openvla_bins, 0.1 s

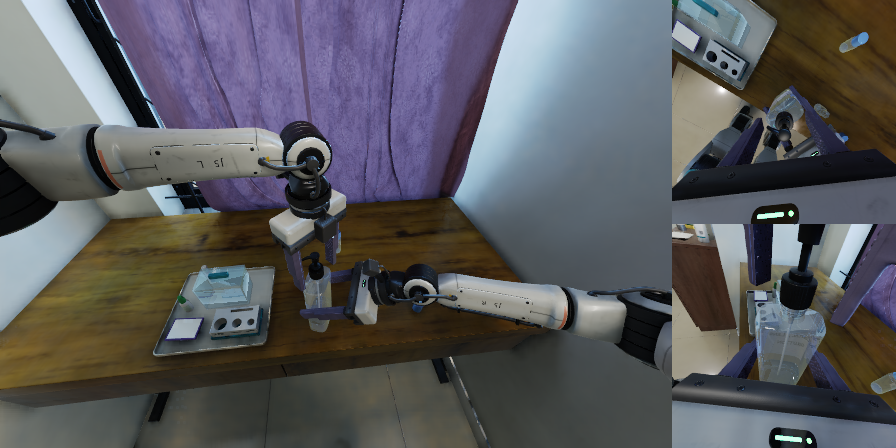R -58 178 548, -84 25 48, 22 -66 72, 78. L -42 96 468, 0 75 67, 68 -49 55, 78. Base. Head -6 42. Camera 606, 0 -74 -67

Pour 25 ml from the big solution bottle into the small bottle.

128 128 128 128 128 128 145 128 128 127 129 158 154 155 128 128 128 128 128
